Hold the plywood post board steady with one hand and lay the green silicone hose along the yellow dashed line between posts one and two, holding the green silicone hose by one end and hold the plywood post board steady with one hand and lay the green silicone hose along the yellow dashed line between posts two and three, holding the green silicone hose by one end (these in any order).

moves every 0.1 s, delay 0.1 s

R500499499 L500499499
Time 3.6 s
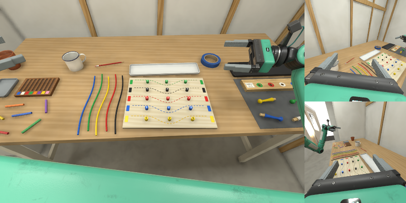C553 R564576355405515526524489596110e635617265 L395562344558515580579513440110e376633253

R501503499500500499500 L501501501499498501500
R503508499499500497500 L503504504498496501500
R505516499498500495500 L506508508496493502500
R506525499498500493460 L509511512493490503500
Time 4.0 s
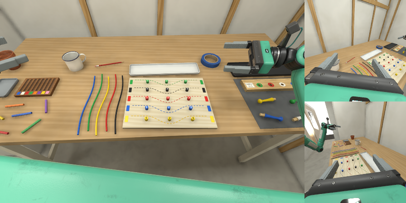C553 R565580355405520526524489596110e636617264 L397564346553519583582512444110e375633252

R507534499497500490460 L510515515492488504500
R507540499495500488460 L512518517491486504500
R507544499494500487460 L514520519490485503500
R505546500493500487460 L515522520490486503460
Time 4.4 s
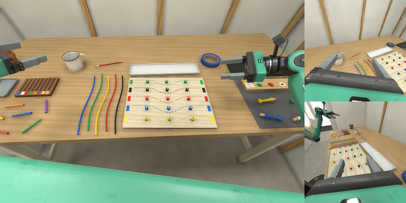C553 R567597355410537524522492597047e639615260 L402572355534533588591510461110e371629253

R502546500493501487460 L516525521490486503460
R499545500493502487471 L517526521490486502460
R497542500493502488500 L520528522491486501460e505497528
R496535500495501489500 L522531524491485501464e512501533
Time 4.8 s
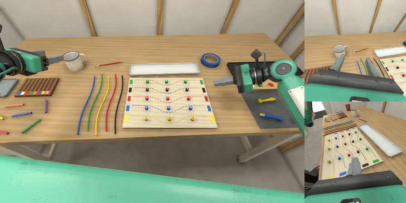C553 R567617356419556520523498597000e640615260 L410584365514547587598508480045e370626262

R496526500496500491500 L523533524491486500500e518505534
R496518500497500494500 L523534524492487499500e525509533
R497510499 L523535524493487499500e530513530
L523535523494487498500e529511525
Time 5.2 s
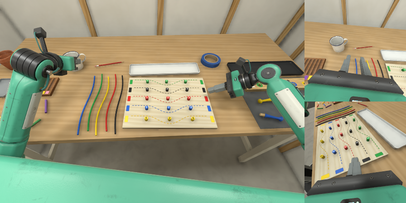C554 R566626356425564518523500597000e638615262 L420600376496558581600506500030e380630276

L522537522495488497500e509495521
L521538522496489497500e479469523
L516538520497490497500e468454525
L509537517498490497500e474455525
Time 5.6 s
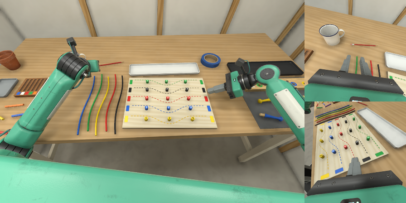C554 R566626356425564518523500597000e638615261 L429617387485564576598502518030e376620286

L504530512498492497500e485468520
L501521507498495498500e494481513
L500512503e498490507
L500504500499499499500
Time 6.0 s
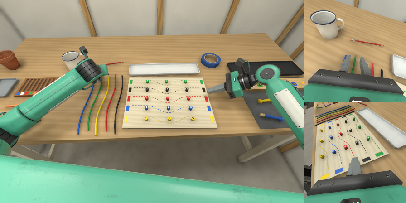C554 R566626356425564518523500597000e638615261 L430628391480566573596500527030e372610292

hold
hold
hold
L499499499
hold
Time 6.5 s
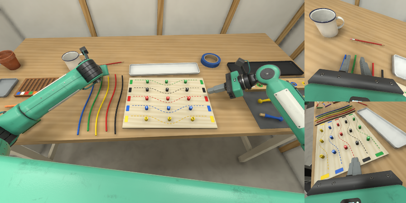C554 R566626356425564518523500597000e638615261 L430628391480566572596500527030e372610292

L500498498
R500498498 L500498498
hold
R500499499
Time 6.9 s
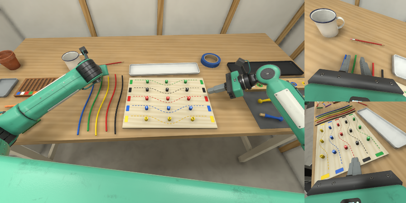C554 R566626356425564518523500597000e639615261 L430628391480566572596500527030e372610292

hold
R499500499 L500500500
R497503499 L500501502
R495508499 L500503504
R494513499 L500507507e501496505
R493516499 L500510508e500493506
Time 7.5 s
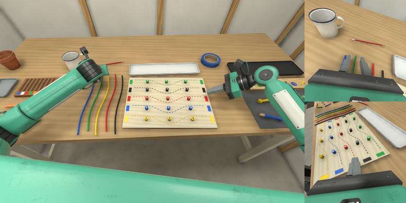C554 R564629356425564518523500597000e637616261 L430629392480567572596500527030e372609293

R495513499 L499512507e499493505
R498509499 L499513505e499494504
L499509502e498495503
R500502499 L500505500e498496502
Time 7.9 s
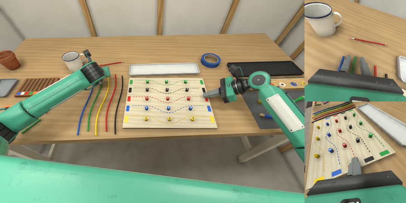C554 R563634356425563518523500597000e636618260 L430635395480566572596500528030e372607295

L500503500
hold
L500499499
L500498499500500500470
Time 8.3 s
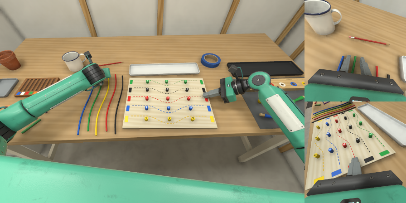C554 R563634356425563518523500597000e636618260 L430636396480566572596500527030e371606295

L500499499
hold
hold
hold
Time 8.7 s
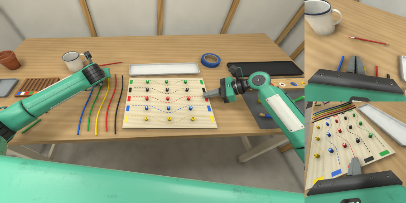C554 R563634356425563518523500597000e636618260 L430636396480566572596500527005e371606295

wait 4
L501499500
hold
hold
L500499499
R500503499 L500497499500501500500
L500494498
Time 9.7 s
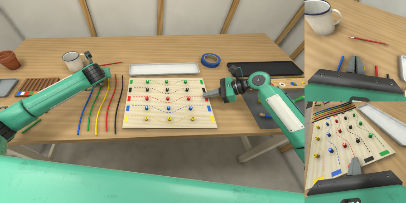C554 R563634356425563518523500597000e636618260 L430636396480567572596500527005e371606295

R500504499 L500488497501501500500
L501482496501502500500
L501476495500503500500
L501471495500503500500
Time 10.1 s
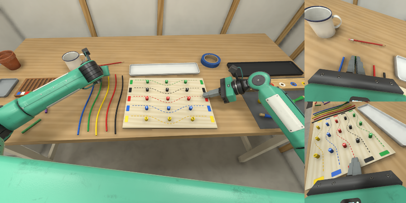C553 R563634356425563518523499597000e636618261 L430628394482566573597500524005e369603295

L501466493500503500500
L501460492500504500500e492482504
L500454491500505500500e491479504
L500450490500505500500e492478504
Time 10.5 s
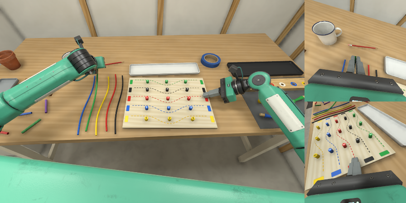C553 R563633356424563518523499597000e636618261 L430611391487566574598500518005e366595296

L501448490500505500500
L502447490500506500500
L501447490500506500500
L501447489500505500500
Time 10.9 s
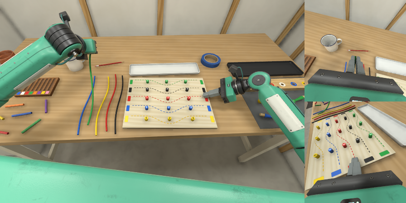C553 R563634356424563518523499597000e636618261 L431588386493566575600500509005e363586298

L502449489500506500500
L503450490500506500500
L505454488500507500500
L508458487500509500500
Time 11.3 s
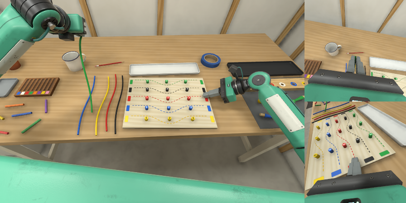C553 R563634356424563518523499597000e636618261 L432567381501566575600500500005e363578301

L511465487500510500500
L515471488500511500500
L518477489500513500500
L521482488500514500500
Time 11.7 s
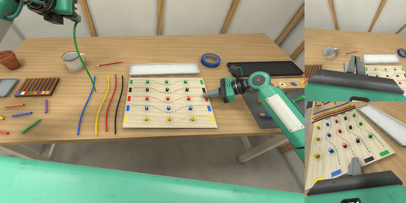C553 R563634356424563518523499597000e636618261 L438553376514566574598500482005e365574305

L524488483500515500500
L526493478500517500500
L529497475500518500500
L532499475500519499500
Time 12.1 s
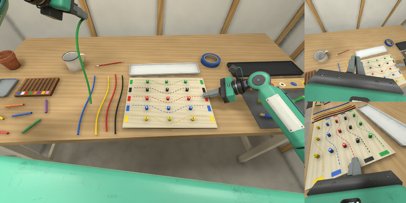C553 R563634356424563518523499597000e636618261 L450550367531566569591500458005e366574306

L533500479500519499500
L532500483500519500500
L532499485500519500500
L531499485500519500500
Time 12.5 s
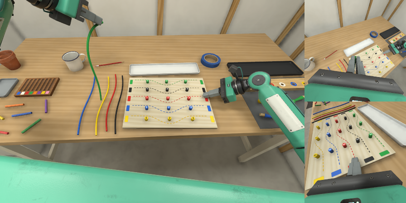C553 R563634356424563518523499597000e636618261 L464550359550566557575500434005e370576310

L530499483500518499500
L530499479500518499500
L530500478500519500500
L531500479500519500500
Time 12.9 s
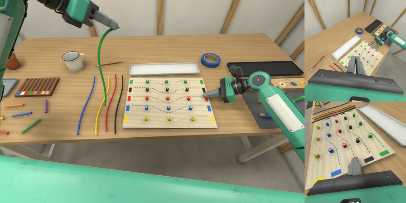C553 R563634356424563518523499597000e636618261 L477550351564565541553500415005e376578315

L530501480500518500500
L527502482500516500500
L524504484500514499500
L521507486500513499500
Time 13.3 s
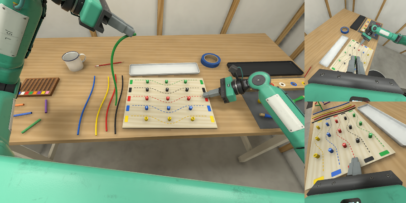C553 R563634356424563518523499597000e636618261 L489551344572565524531500405005e384580321

L519509487500511500500
L518510489500509500500
L518511490500507500500
L517511492500506500500
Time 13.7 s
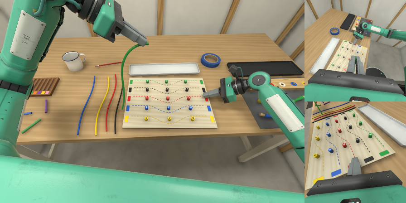C553 R563634356424563518523499597000e636618261 L498556339575565513517500401005e390584323

L515511493500504500500
L513511495500503500500
L512509495500502500500
L511506496500502500500
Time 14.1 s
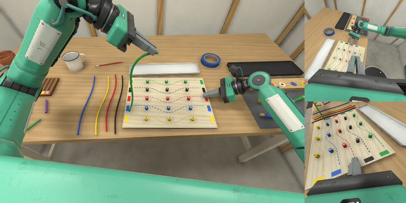C554 R563634356424563518523499597000e636618260 L504561337576565509512500401005e394587325

L510504496
L509503497500501500500
L506501497
L504500498
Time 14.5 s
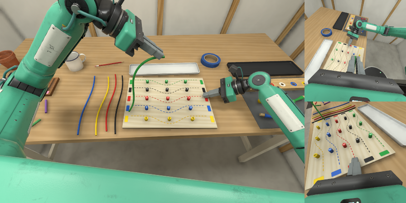C554 R563634356424563518523499597000e636618260 L508562336576565508510500401005e397588326

hold
hold
hold
L507501497500501500500
L516502494500502500500
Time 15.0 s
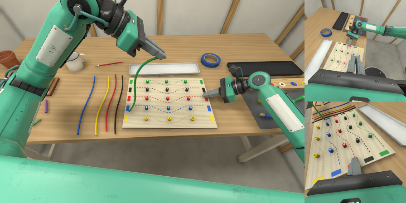C553 R563634356424563518523499597000e636618261 L509562335576565508510500400005e399588327

L527505491500502501500
L535508489500503500500
L539514488500505500500
L540519488500506500500
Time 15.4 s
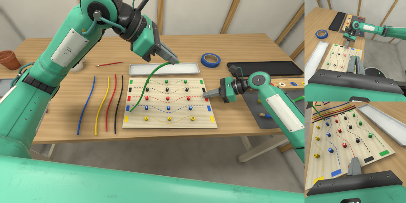C553 R563634356424563518523499597000e636618261 L522566331576565504505500400005e411589331

L538525489500507500500
L536530490500508500500
L532535491500508500500
L530537491500507500500
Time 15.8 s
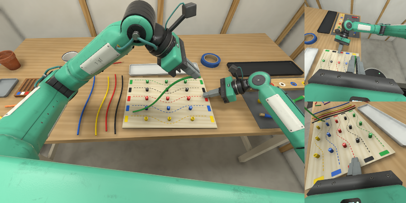C554 R562634356424563518523499597000e636618261 L539578327575566495494500400005e423596331

L526538489501506500500
L522538485501505501500
L516537477500505500500
L511534469500505500500
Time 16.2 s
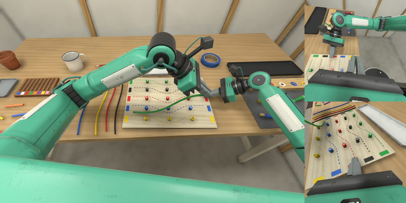C554 R562634356424563518523499597000e636618260 L550595322574566489485500401005e429606328

L505532466500504500500
L502531467500503500500
L501534475
L503536486500501500500
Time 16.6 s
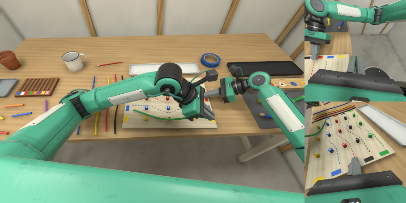C553 R562634356424563518523499597000e636618261 L553610308573566485479500402005e429615322

L505534503500499500500
L506528517500495500500
L505518526500489500500
L504508531500484500500
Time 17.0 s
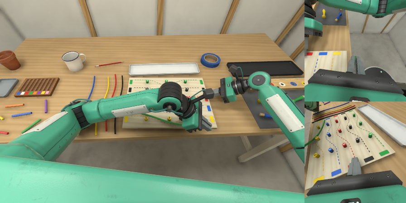C553 R562634356424563518523499597000e636618261 L556624311574566488484500401005e428621318

L502503533500483500500
L500503532500485500500
R498504499499500498500 L498504530500488500500
L497506527499490500500
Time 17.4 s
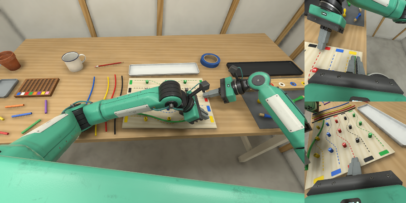C553 R562634356424563518523499597000e635618261 L556626326574566506508501400005e428621317

L496512518499493500500
L496519507499496499500
R497499499500500500500 L497498499500500500500
hold
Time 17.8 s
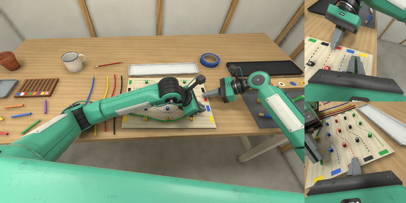C553 R562634356424563518523499597000e635619261 L555626333574567512514501401005e427621317

R498499500500500499500
R499499501
hold
L498499500500500500500
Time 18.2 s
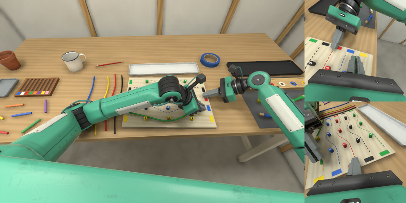C553 R562633356425563518523499597000e635618261 L555626333574567512514501401005e428621318

Le498493506
Le496488509
Le496488508
L500499498
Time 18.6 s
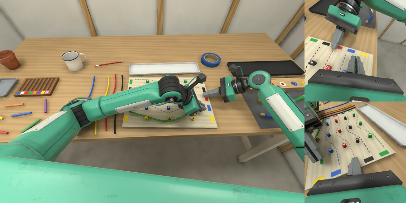C554 R562633356425563518523499597000e636618260 L556625333574567512514501401005e427617320

hold
hold
hold
L499499499
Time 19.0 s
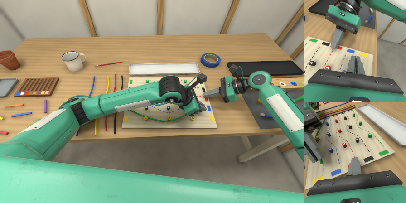C554 R563633356425563518523499597000e636618260 L556625333574567511514501401005e427617320

hold
hold
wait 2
Le496487509
Le492474517
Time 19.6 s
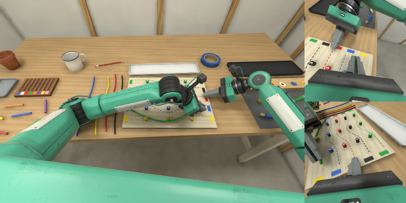C554 R562633356425563518523499597000e636618260 L556625333574567512514501401005e427615322

Le492469518
Le493469517
Le495468516
L498500500e496473513
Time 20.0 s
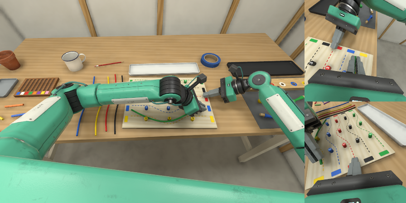C554 R562633356425563518523499597000e636618260 L556625333574567512514501401005e424601329

Le498487506
hold
hold
R499501499 L499503499499499500500
R499502499 L498508499
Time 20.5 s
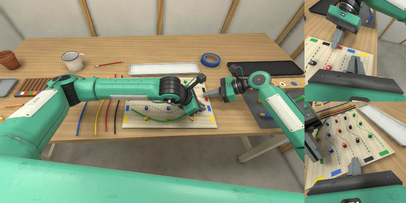C554 R562633356425563518523499597000e636618260 L556625333574567512515501401005e423598330

R499502499 L497513498499499499500
L498516497500499499500
L500512494
L501504492
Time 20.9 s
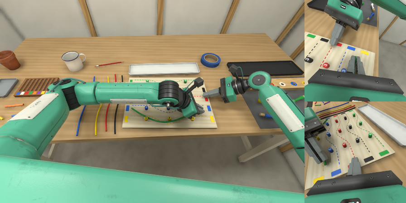C554 R562633356425563518523499597000e636618260 L555632332574566512516500401005e423603328

L501501494
L500500497
hold
hold
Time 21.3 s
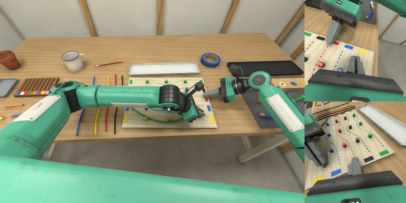C554 R562633356424563518523499597000e636618260 L556632330574566512516500401005e423603328

hold
hold
L498499500
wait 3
L499499499500500500521
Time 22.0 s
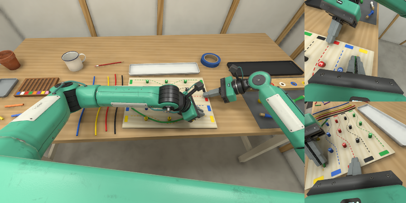C554 R562633356424563518523499597000e636618260 L556632331574566512516500401005e423603328

hold
hold
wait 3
L499497499
L498491499e500492504
